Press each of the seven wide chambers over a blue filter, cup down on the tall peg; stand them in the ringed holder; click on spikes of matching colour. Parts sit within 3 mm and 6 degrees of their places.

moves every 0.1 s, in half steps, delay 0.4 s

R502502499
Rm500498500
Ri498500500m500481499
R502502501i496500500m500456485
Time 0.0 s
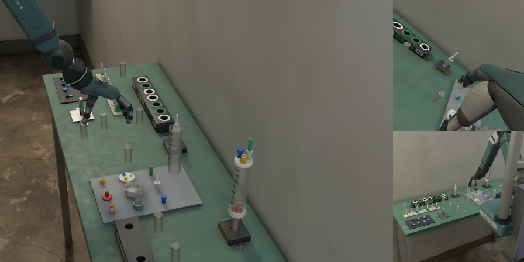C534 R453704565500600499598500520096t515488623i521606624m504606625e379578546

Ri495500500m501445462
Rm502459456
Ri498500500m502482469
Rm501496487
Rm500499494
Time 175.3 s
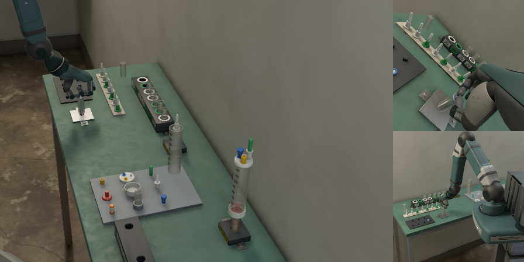C534 R422728629500600500592500540000t517540603i519556604m507544571e377591605

R498502499550556501500
R499506498553552496500
R502510499557548490500
R502516499559544488500
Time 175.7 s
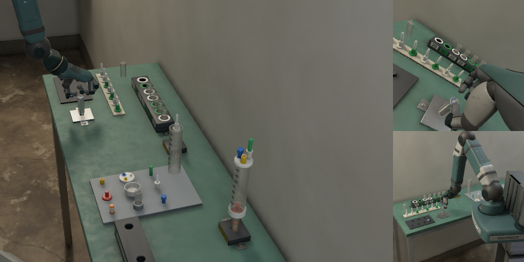C534 R423726629499598518599498517016t517526606i517569608m507544574e377590604

R500526500558538486500
R498538501554530485500t500501500i500499500
R498554499538518487500t500503499i500497499m500500499
R499562498521508492500t500501500i500499500m499500500
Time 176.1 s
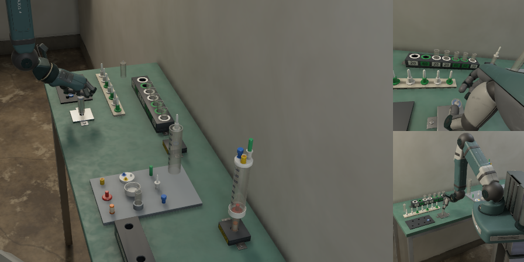C534 R423725630514584552598497478018t517524607i517570608m507544574e382596605

R501554498507504496500t500501500
R499540498t501504500i501496500m500500501
R499522498
R500510500500500500500t500504500i500495500
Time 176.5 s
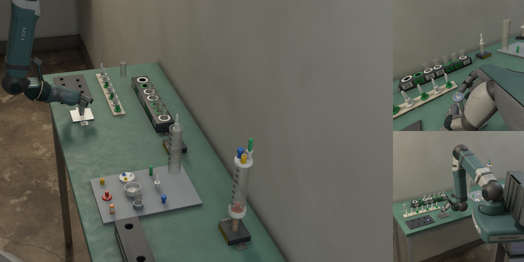C534 R423731631534559573590500457017t517524606i517569608m507544574e392616609

Rt500503500i500495500
Ri500495500
Rt500498500i500499500
Rt500500499i500498499m500500498
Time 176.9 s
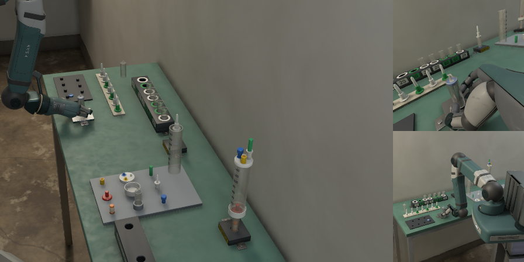C534 R423740631536556574590500456012t518528606i518565607m506543574e395627610

Rt500502498i501498498m500500497
Rt500504498i500496498m500500497
Rt500504499m500500497
Rm500500497
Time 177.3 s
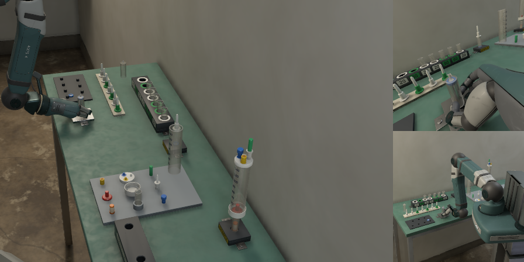C534 R423740631536556575590500456009t518529607i518562608m506544574e395627610

Rm500500497
Rt500502499i501496498m500500497
R502500501m500500497
R502488501
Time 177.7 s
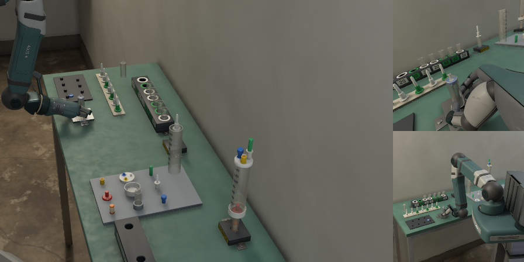C534 R423740631536556575590500456008t518530606i518562608m506544571e395627610

R502474499m500501498
R500456500
R501446502
R501448502
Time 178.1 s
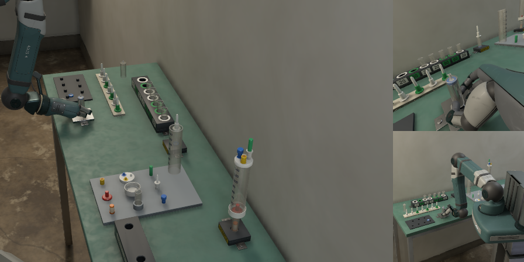C534 R423740631536556575590500456008t518530606i518562608m506544567e395627610

R500458500
R498476492500502500500
R493490483500504500500
R490500478500504500500
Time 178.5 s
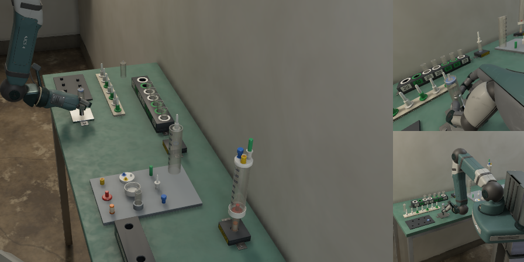C534 R423731631536556574590500456008t518530606i518562608m506545565e393618609

R490506480500504500500
R494514487
R499518498
R508512512500498500500
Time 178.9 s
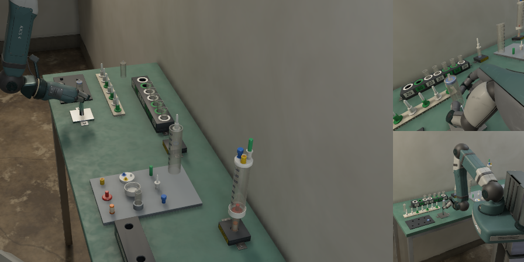C534 R422725629537556574589500455008t518530606i518562608m506545565e391611607

R513504523500496500500
R516498529500494500500
R514498529500494500500
R514502527
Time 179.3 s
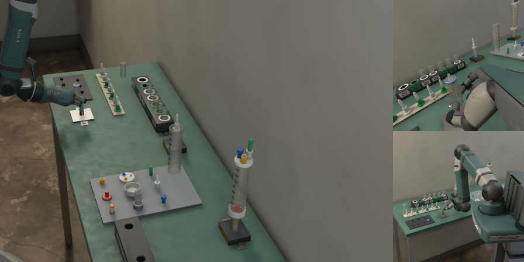C534 R421727626539556573588500453008t518530606i518562608m506545565e392614606

R513506523500496500500t500500499i500497500
R511508516t499500500m500499501
R505508511500498500500i500497499m500499502
R505510509
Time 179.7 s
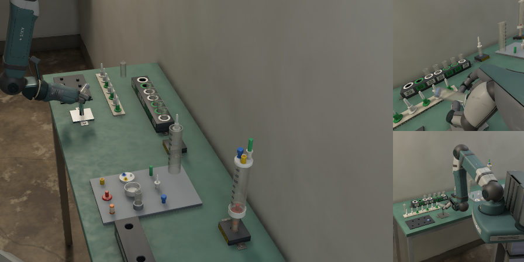C534 R423726631536556575590500456008t518531606i518562607m506545565e391613608

Rt500501500m500500502
R504496505
R502486506500498500500
R502490506
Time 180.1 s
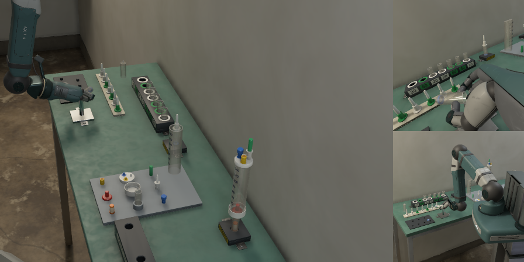C534 R425727635535556575591500458008t518530606i518562608m506544566e390613610

hold
R502500501
hold
hold
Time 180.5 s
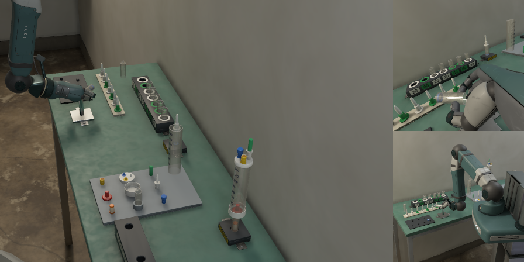C534 R426726636534556576591500459008t518530607i518562608m506544568e390612610

hold
R520490513484492496500
R542478530467482493500
R558476544451470489500
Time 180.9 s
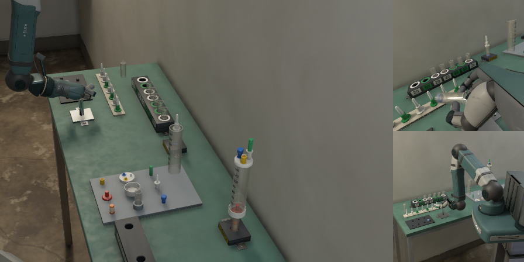C534 R426726636534556576591500459008t518530607i518562608m506544568e389612610

R566482550442462485500
R568488550437458482500
R563490549437456482500t500501499
R559492548437454482500m500500499
